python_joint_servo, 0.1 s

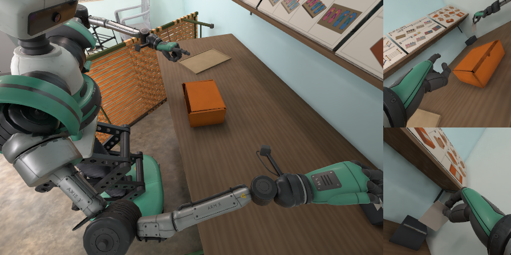R joints 44 46 -16 75 -38 -15 84, 739 -492 1002, 86 -23 -45, 43 -12 89, 0, tips 16 45 123, 20 54 125, 8 54 124, -10 42 57, -21 42 52. L joints 66 100 -71 125 162 -14 -80, 476 257 934, 42 -37 -83, -62 55 -56, 0, tips 38 -83 86, 27 -143 97, 5 -41 64, -10 -38 58, -21 -37 55. Torso joints 194. Base. Camera 355 -552 1369, 13 65 -75, 97 -25 -4
right.servo_j([0.772, 0.809, -0.288, 1.305, -0.662, -0.258, 1.466])
right.gripper.move(0.000)
right.move_thumb(0.016, 0.045, 0.123)
right.move_index(0.020, 0.054, 0.125)
right.move_middle(0.008, 0.054, 0.124)
right.move_ring(-0.010, 0.042, 0.057)
right.move_little(-0.021, 0.042, 0.052)
left.servo_j([1.147, 1.742, -1.240, 2.183, 2.821, -0.250, -1.401])
left.gripper.move(0.000)
left.move_thumb(0.038, -0.083, 0.086)
left.move_index(0.027, -0.143, 0.097)
left.move_middle(0.005, -0.041, 0.064)
left.move_ring(-0.010, -0.038, 0.058)
left.move_little(-0.021, -0.037, 0.055)
torso.move(0.194)
base.move(0.000, 0.000, 0.000)

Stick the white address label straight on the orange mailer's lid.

right.servo_j([0.761, 0.822, -0.286, 1.325, -0.651, -0.267, 1.467])
right.move_thumb(0.020, 0.077, 0.104)
right.move_index(0.019, 0.035, 0.116)
right.move_middle(0.005, 0.040, 0.116)
right.move_ring(-0.010, 0.043, 0.056)
left.servo_j([1.159, 1.756, -1.250, 2.195, 2.836, -0.251, -1.416])
base.move(0.001, 0.000, 0.000)
